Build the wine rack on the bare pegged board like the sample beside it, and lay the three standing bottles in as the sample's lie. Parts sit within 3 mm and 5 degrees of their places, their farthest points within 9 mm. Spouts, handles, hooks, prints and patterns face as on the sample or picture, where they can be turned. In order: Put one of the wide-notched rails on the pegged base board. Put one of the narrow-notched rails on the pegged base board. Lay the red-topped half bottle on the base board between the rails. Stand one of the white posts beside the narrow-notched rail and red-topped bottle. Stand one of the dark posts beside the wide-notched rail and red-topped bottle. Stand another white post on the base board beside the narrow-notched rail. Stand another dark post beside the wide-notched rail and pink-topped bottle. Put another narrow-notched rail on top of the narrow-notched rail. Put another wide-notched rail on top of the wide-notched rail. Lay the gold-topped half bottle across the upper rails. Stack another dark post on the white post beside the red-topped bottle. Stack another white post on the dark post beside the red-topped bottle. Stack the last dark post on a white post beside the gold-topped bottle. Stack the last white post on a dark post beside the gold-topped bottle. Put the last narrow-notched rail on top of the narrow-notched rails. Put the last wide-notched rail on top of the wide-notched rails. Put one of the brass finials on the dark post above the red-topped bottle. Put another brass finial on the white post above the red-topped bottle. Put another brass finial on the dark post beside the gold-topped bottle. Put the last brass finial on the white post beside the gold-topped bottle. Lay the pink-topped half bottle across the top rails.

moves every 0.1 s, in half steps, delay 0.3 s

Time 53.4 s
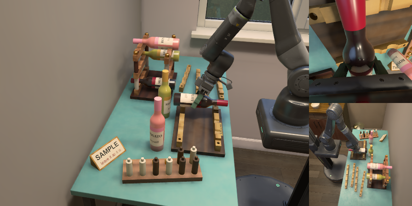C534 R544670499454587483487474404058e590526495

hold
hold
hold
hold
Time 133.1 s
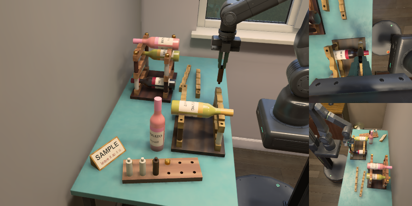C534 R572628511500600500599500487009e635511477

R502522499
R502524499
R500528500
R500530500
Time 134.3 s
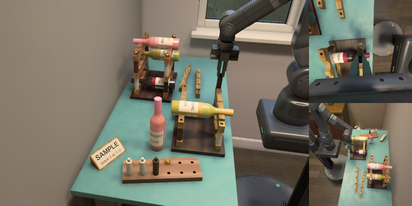C534 R572638511500600500599500488009e627512479

R502500499500500500515
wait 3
R500500500
hold
R500496500
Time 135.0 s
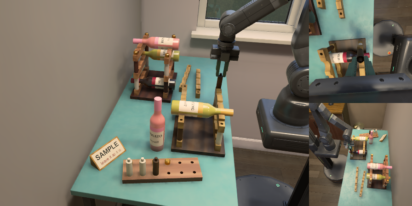C534 R573638511500600500599500487024e628511479

R500476500
R498456496
R487458482
R471472463
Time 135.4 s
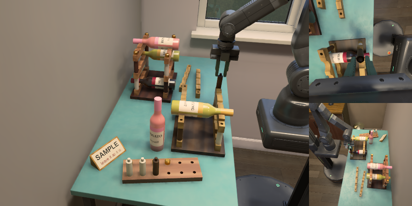C534 R573637511500600500599500487024e628511479

R452492443
R438506428
R432514420
R430514416
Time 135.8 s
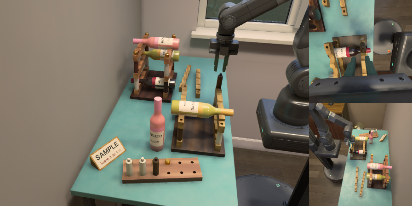C534 R568629505500600501599500487024e633511477

R430514416498500501500
R430514416
R431514418
R433512417
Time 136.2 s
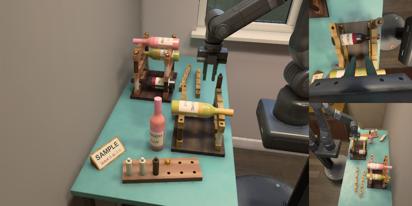C534 R554632488500600501599500487024e623512475

R433512417
R431514418
R431514418
R433514417
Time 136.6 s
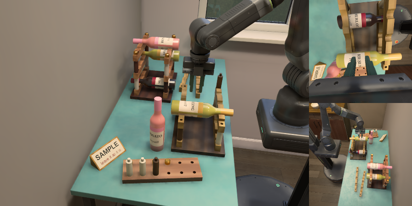C534 R539635470500600501599500488024e611515469

R434512419
R434512419
R432512420
R434512419
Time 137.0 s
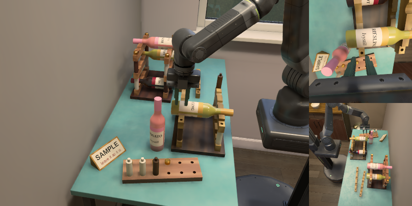C534 R524638452500600501599500487024e598521460

R434512419
R435512421
R435518421
R439526425498502501500
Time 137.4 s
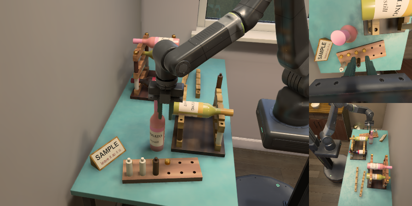C534 R509641434500600501599500487024e586529451

R451550441
R468570462
R484568481
R497550495
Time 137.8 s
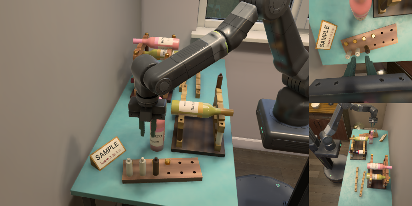C534 R495646417501600500599499487024e575541440

R503526501
hold
hold
hold
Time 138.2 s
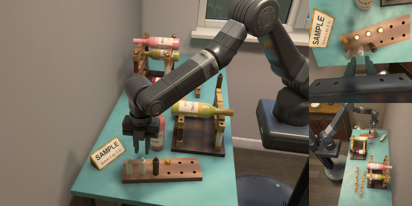C534 R492659413501600500599499487024e568551435

R502498504
hold
R504496505
R504496505
hold
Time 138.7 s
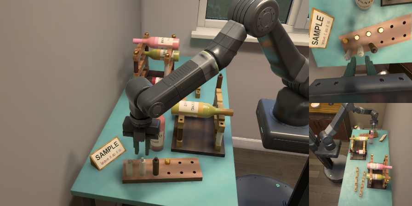C534 R492660413500600500599500487024e567551435

hold
hold
R503518501
R502536499
R502542499
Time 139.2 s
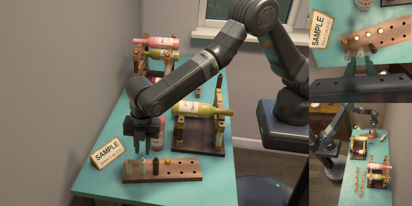C534 R492660414500600500599500487024e568551435

R503534501
R504520503501500502500
hold
hold
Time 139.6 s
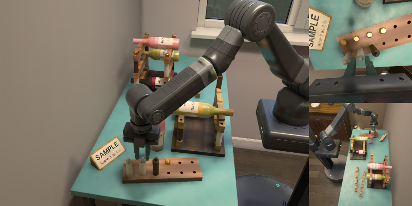C534 R492667413500600500599500487024e566554434

R501496502500500500476
hold
hold
hold
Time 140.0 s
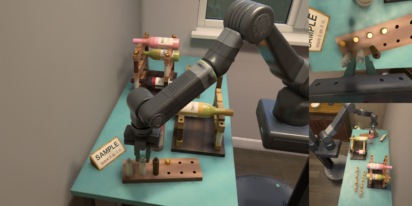C534 R493669414500600500599500487024e565555434

hold
hold
R503496501
R503478501
